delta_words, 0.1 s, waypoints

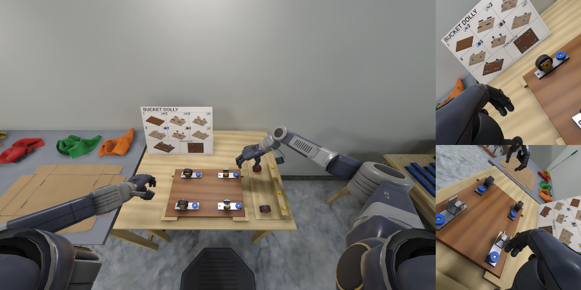R 153 629 410, -1 100 0, -100 -1 1, 62, tips 15 8 124, 24 85 125, 6 85 125, -10 40 66, -21 39 60. L -300 619 270, 0 100 0, 0 0 -100, 42, tips 15 -18 124, 24 -75 125, 6 -76 125, -10 -40 66, -21 -40 59. Base. Head 0 49. Camera 757, 0 75 66, 100 0 0

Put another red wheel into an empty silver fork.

R right 29 up 2 away 9 tipright 1 open 1t500499500i500500500m500501500r500500500l500500499 L left 1 open 1t500500500i500500500m500500500r500500499l500500500 B500500499 E500500
